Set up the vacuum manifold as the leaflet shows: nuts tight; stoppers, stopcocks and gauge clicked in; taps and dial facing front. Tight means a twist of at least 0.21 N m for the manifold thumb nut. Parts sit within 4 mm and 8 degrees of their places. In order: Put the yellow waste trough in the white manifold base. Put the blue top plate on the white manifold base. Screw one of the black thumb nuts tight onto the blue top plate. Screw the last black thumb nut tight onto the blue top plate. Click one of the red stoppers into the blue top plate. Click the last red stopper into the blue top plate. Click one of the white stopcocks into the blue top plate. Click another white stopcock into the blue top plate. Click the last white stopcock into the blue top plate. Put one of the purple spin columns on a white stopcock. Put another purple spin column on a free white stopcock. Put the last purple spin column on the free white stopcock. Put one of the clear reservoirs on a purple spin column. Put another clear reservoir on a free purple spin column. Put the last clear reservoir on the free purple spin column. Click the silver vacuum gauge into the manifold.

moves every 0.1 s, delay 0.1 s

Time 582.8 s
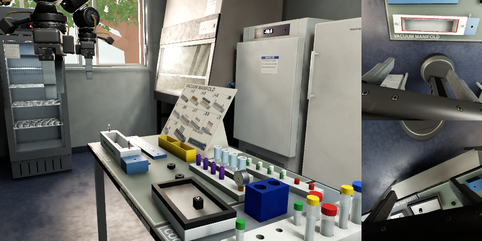C512 R434520401500600500473500596110e428431341 L414517524500600500527500404110e353428527

hold
R500498500 L500498500
R500493500e500493500 L500493500e500493500
R500485500e500485500 L500485500e500485500
R500478499e500479500 L500478499e500478500
R499473499e499475499 L499473499e499475499
R499471500e498474499 L499471500e499474498
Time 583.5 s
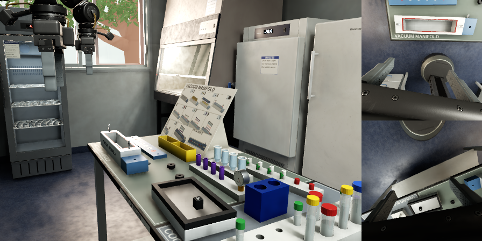C512 R434515401500600500473500596110e428426341 L414512524500600500527500404110e353423527

R500474500e499475500 L500473500e499475499
R500477500e500477500 L500477500e500477500
R500478500e500477500 L500478500e500478500
R500478500e500478500 L500479500e500478500
R500479500e500478500 L500478500e500478500
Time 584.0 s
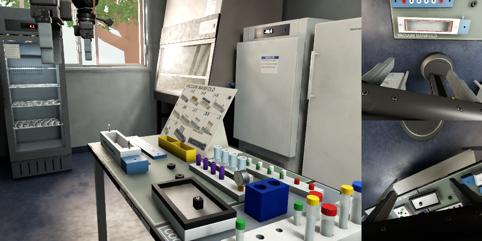C512 R434502401500600500473500596110e428414341 L414499524500600500527500404110e352411526

R500478500e500478500 L500478499e500478500
R500478500e500478500 L500478499e500478500
R500478500e501479500 L500479500e500478501
R500479500e501478500 L500479500e500478501
R500483499e502480501 L500482500e501480502
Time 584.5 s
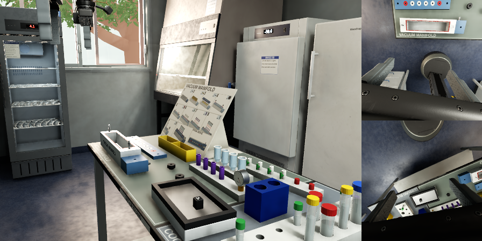C512 R434491401500600500473500596110e428403341 L414488523500600500527500404110e352400526

R500489499e502486501 L500489500e501486502
hold
hold
L500499500
hold
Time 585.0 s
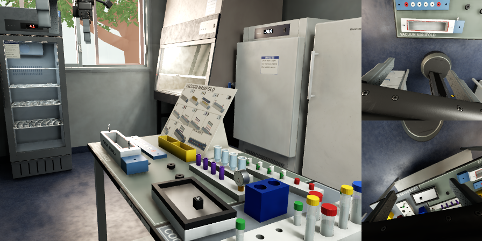C512 R434487401500600500473500596110e429397341 L414484524500600500527500404110e353394527

hold
B500500501
B500500509
B500500522
R499500502 B500500531
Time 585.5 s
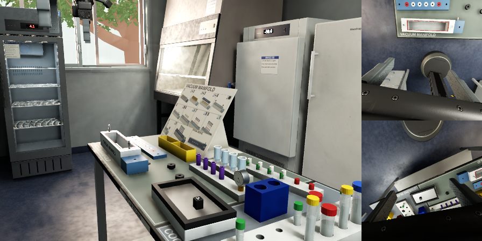C512 R434487402500600500472500596110e429397342 L413484524500600500528500404110e352394527

B500500528
L498500502 B501500514
L500499499 B508500502
R503500496 B519500499
L506500497 B532500499
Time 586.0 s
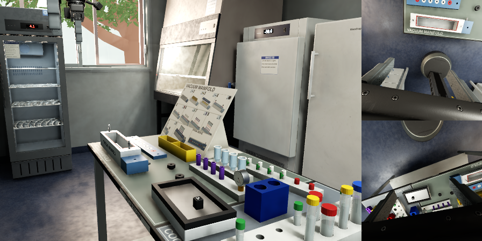C512 R433486411500600500465500594110e434397351 L403484532500600500535500406110e343394530

B543500499
B552500500
B558500500
B560500500
B561500500
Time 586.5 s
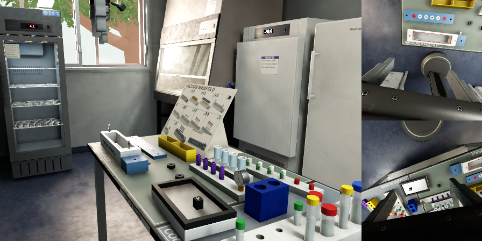C512 R457487419500600500465500594110e456397359 L428484540500600500535500406110e366394538

B559500500
B552500500
R499500500 B544500500
B535500500
B522500500
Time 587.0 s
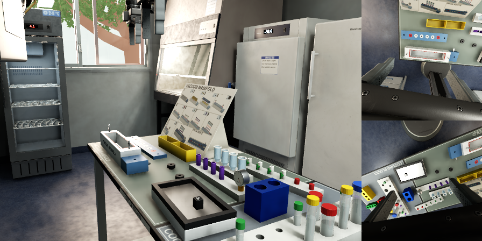C512 R485487429500600500465500594110e484397369 L456484550500600500535500406110e394394548

B509500501
B502500505
B499500514
B499500525
L500501502 B500500535
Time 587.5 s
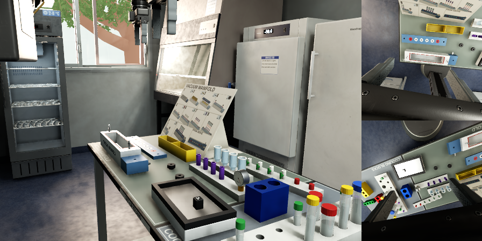C512 R489487433500600500463500593110e490397373 L458483553500600500537500407110e397394551

L500502504 B500500545
R501500503 B500500553
R498499501 B500500561
B500500567
L498499499 B500500572
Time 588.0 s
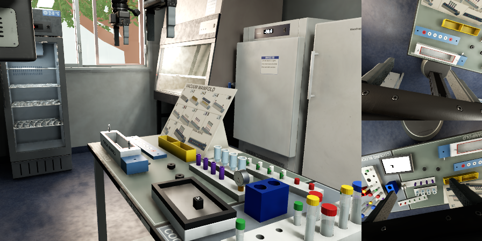C512 R485487453500600500448500585110e496397394 L433484566500600500552500415110e373394552

B500500577
B500500578
R500500501 L499500500 B500500580
B500500579
B500500578
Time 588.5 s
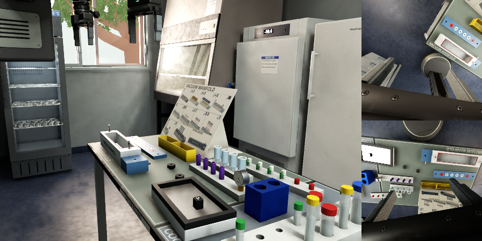C512 R470487483500600500426500567110e498397429 L388484576500600500574500433110e334394546

B500500577
R500500499 B500500571
B500500567
B500500560
L502500500 B500500552
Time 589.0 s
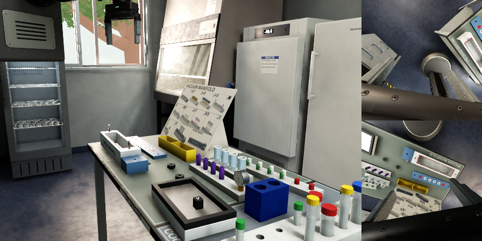C512 R449487506500600500410500544110e490397462 L344484573500600500590500456110e301394529

B500500543
R502500499 B500500534
R502500499 L502499500 B500500524
B500500514
R502500499 L503499500
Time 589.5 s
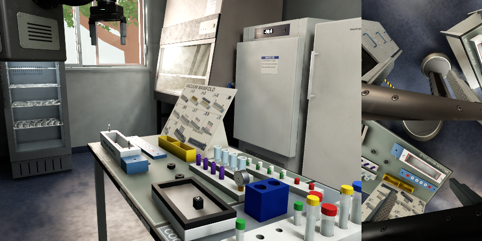C512 R434487516500600500404500530110e482397479 L321484566500600500596500470110e285394517

hold
hold
hold
hold
hold
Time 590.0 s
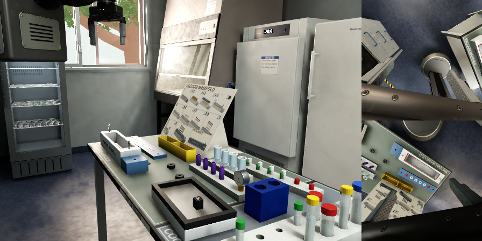C512 R434487516500600500404500529110e482397480 L321484566500600500596500471110e284394516

R506508501500512500495
R514517503500526500487
R524527505500540500500
R529533506500549500492
R531536507500554500500
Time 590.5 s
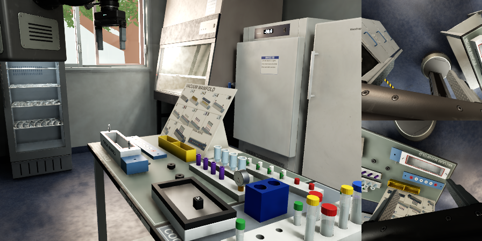C512 R439492517500600500417500556097e486402481 L320484566500600500596500471110e284394516

R530537507500556500492e522529505
R530536507501556500500e521528503
R530536506501556500492
R530536506500555500500
R531537506500556500491
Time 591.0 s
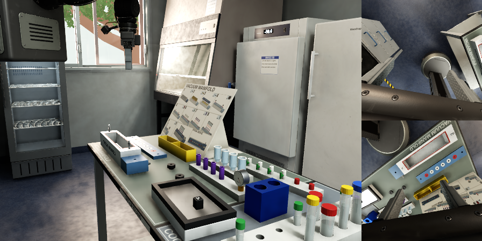C512 R454510521500600500496500600073e497417484 L320484566500600500596500471110e284394516

R531536507500556500500
R530536507501556499492e517530498
R530536507500555499500e515530498
R530536507500555500492e514530497
R530536507500555500500
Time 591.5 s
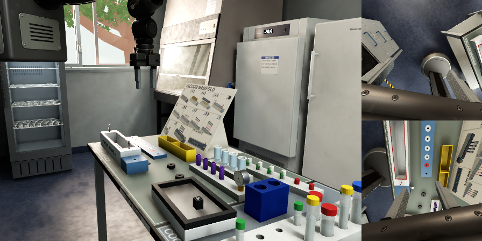C512 R469528524500600500579500561056e506433484 L321484566500600500596500471110e284394516

R530536507501555499492
R530536507501556499500
R531537506501556500492
R530539506501555500500
R528541506500552500496
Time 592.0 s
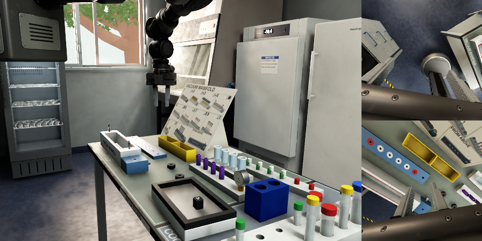C512 R484546528500600500596500471032e512449481 L321484566500600500596500471110e284394516

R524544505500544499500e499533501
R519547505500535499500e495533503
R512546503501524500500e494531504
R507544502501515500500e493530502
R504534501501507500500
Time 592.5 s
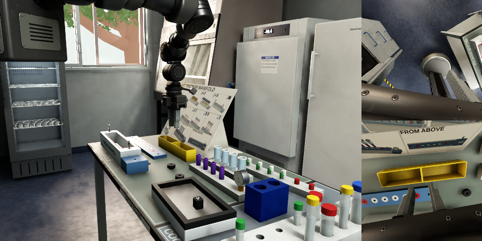C512 R494568530500600499555500416028e511466482 L321484566500600500596500471110e284394516

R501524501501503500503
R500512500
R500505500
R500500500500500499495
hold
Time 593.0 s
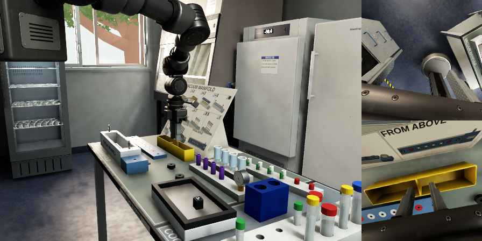C512 R496579530500600500548500412031e509474482 L321484566500600500596500471110e285394516

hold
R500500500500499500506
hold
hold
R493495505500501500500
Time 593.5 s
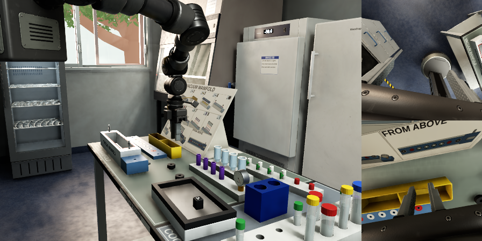C512 R496579530500600500549500413026e509473483 L321484566500600500596500471110e285394516

R484491511500502500500
R473492519500502500500
R467497523500503500500
R473504520
R484509512
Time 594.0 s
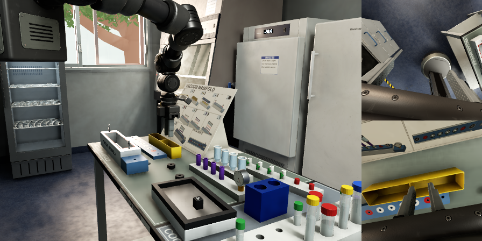C512 R487577537500600500546500411026e503473488 L321483566500600500596500471110e285394516

hold
R499503501
hold
hold
hold
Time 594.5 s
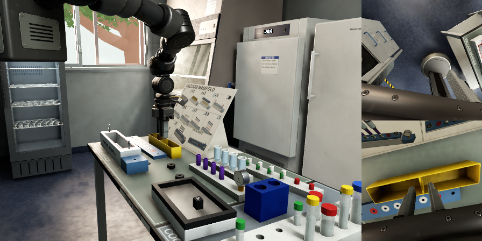C512 R483579540500600500545500411026e498476491 L321483566500600500596500471110e285394516

hold
R500509500
R501518500
R500522500
R500519500
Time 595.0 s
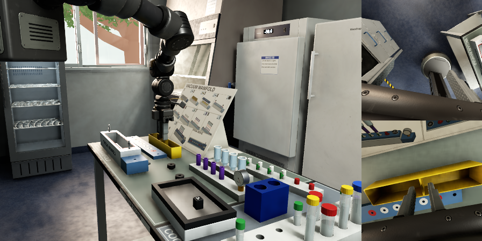C512 R483583540500600500546500411026e497478491 L320484566500600500596500471110e285394516

R499512500
hold
hold
R500500499500500500474
hold
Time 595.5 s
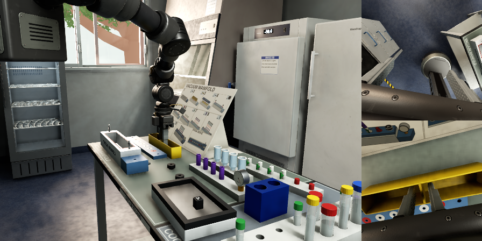C512 R483588540500600500546500411026e494482492 L320484566500600500596500471110e285394516

hold
hold
hold
hold
R500489500
R500477500
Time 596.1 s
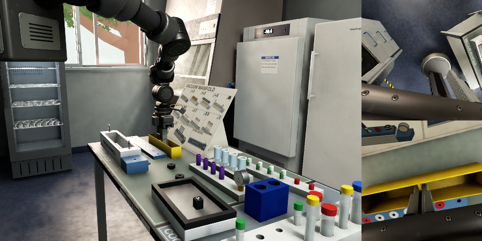C512 R483588540500600500546500411003e494482492 L320484566500600500596500471110e285394516

R500461500
R497452499
R491447497e513464499
R483448495e509463499
R472456492
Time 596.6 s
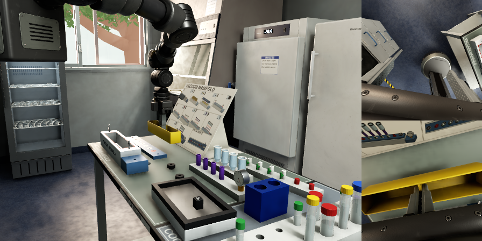C512 R481570539500600501546500411003e501470490 L321484566500600500596500471110e285394516

R461466488
R452479485
R449488484
R447496484
R447500484
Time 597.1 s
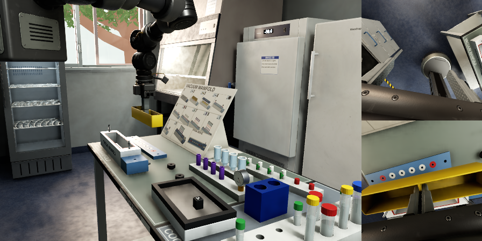C512 R463555534501600500545500411003e499461493 L320484566500600500596500471110e285394516

R450508484
R456516486
R468526490
R480532493
R491529497500500501500e489518503
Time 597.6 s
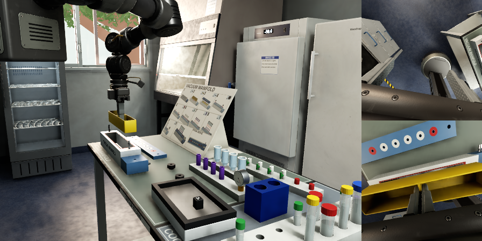C512 R440560527501600500546500411003e488467499 L320484566500600500596500471110e285394516

R497521499
R499510500
hold
R500500499
hold
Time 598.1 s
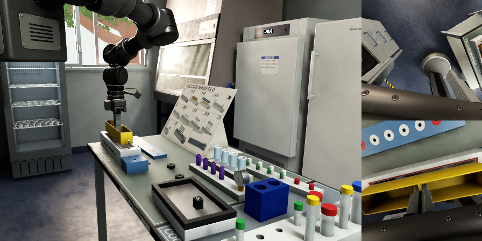C512 R438570526500600500545500411003e485473500 L321484566500600500596500471110e285394516

hold
R500503500500499500500
R500506500
R500509499
R500510499
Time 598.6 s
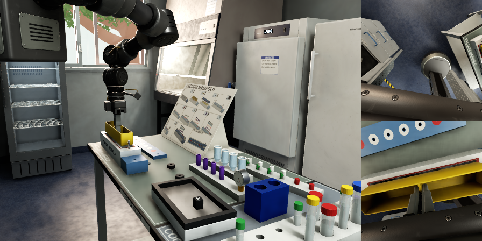C512 R438571526500600500546500411003e485474500 L321484566500600500596500471110e285394516

R500515500
R500521500
R500525500
R500524500
R500518500
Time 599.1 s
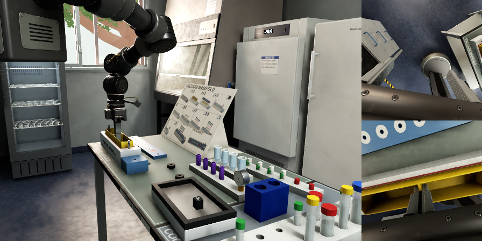C512 R438580526500600500546500411003e483480499 L320484566500600500596500471110e285394516

R500512500
hold
hold
hold
hold
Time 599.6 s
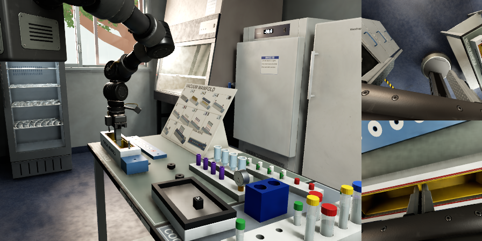C512 R438585526500600500546500411003e481484499 L320484566500600500596500471110e285394516

R500502500500500500514
hold
hold
R500501500
hold
hold
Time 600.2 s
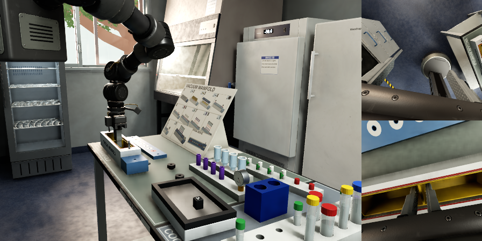C512 R438585526500600500546500411017e481484499 L320484566500600500596500471110e285394516

R500493500
R500483500
R502470502500503500505
R505460504500509500500
R511462510500521500519
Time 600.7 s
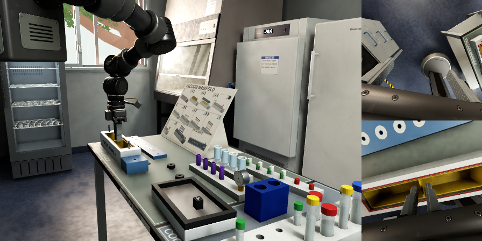C512 R438577527500600500544500410021e483480499 L320484566500600500596500471110e285394516

R519477517499536500500e511487497
R525493522499546500514e506499497
R527499525500550500500e505502497
R526501525500550500514
R526502525500551500500
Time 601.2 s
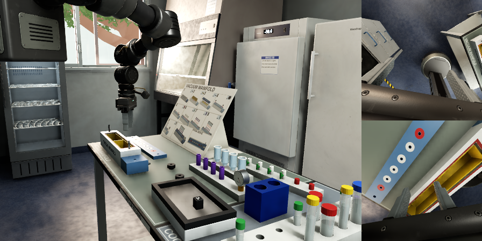C512 R448569536500600500479500402057e487475498 L321484566500600500596500471110e284394516

R525508524500550500513
R525518523501547500500
R521529519501538500503
R514536513500526500500
R507535507500514499500
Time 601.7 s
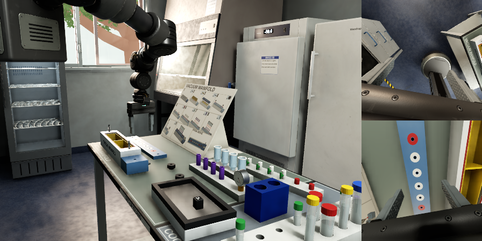C512 R460577547499600500417499444080e485482497 L320484566500600500596500471110e285394516

R502527503501506499500
R500517501
R500508500
hold
hold
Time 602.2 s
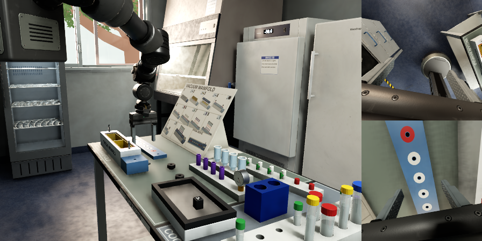C512 R461587548500600500413500452080e479490498 L320484566500600500596500471110e285394516

hold
R500506500
R500512500
R500514500
R501512501500499500500
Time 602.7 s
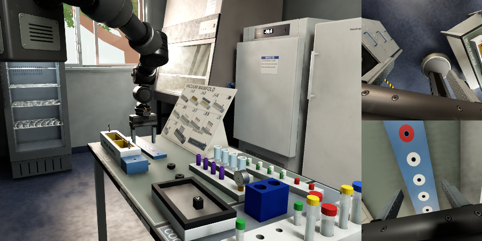C512 R461590548500600500413500451080e478491497 L320484566500600500596500471110e285394516

R501507500
hold
R500500500
R500500500500500500469
hold
hold
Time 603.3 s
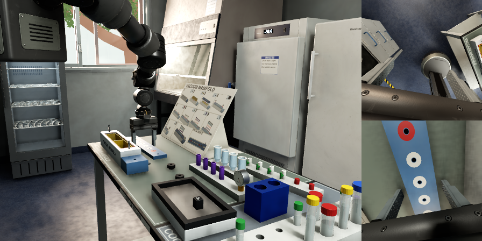C512 R461593548500600500413500451080e475493498 L320484566500600500596500471110e285394516

hold
hold
hold
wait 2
R500490500
R500478500
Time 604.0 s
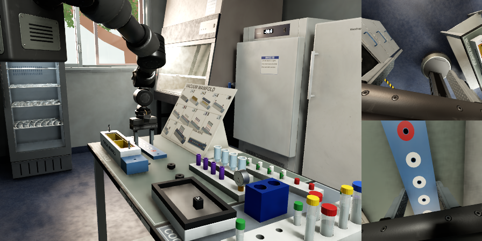C512 R461593548500600500413500451058e475493498 L320484566500600500596500471110e285394516

R499461500e520475501
R498450497e523469501
R493445493e523466501
R487447488500501500500e521464500
R478456479e516464501
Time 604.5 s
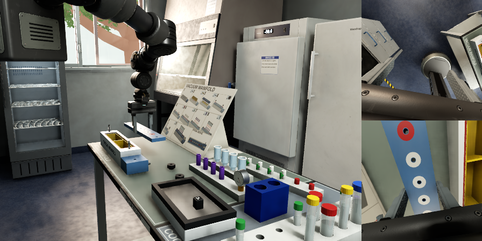C512 R459573547500600501413501451058e485482497 L321484566500600500596500471110e285394516

R471465472499501500500e509463503
R464478465499501501500e502468505
R462488463499501501500e497480505
R465501465499501500500e493498504
R471510472499501500500e491510503
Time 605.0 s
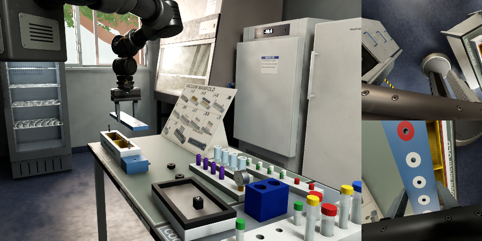C512 R444561532500600501412500453058e489467499 L320484566500600500596500471110e285394516

R481515482e492514502
R492515492e494513501
R498510498e498506500
hold
hold
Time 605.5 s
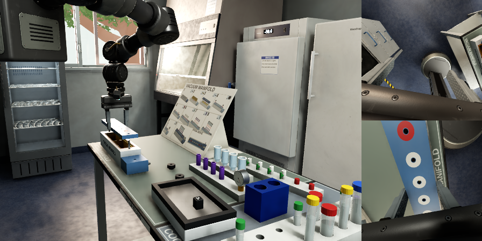C512 R438567526500600500411500454058e485472500 L321484566500600500596500471110e285394516

hold
hold
R500502500
R500505500
R500507499
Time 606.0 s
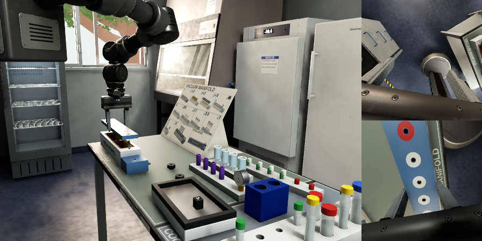C512 R438568526500600500411500454058e485472500 L320484566500600500596500471110e285394516

R500509499
R500515499
R500520499
R500518500
R500512500
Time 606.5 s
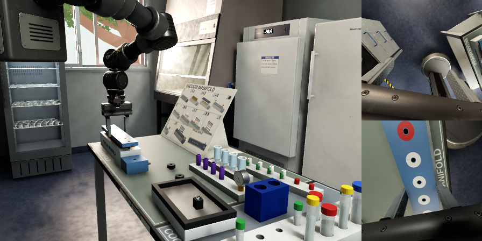C512 R438575526500600500411500454058e484477499 L320484566500600500596500471110e285394516

R500505500
R500501499
hold
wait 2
R500501500500500500514
hold
